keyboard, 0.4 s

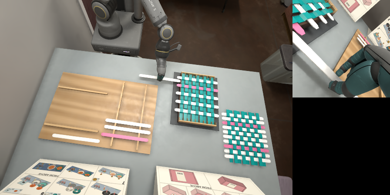R 101 647 337, -2 100 -7, -11 -7 -99, 5, tips 13 27 104, 13 53 105, 5 37 61. Base. Camera 690, 4 94 33, 100 -5 0

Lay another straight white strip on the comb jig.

> d13 f4 s2 i1 x2
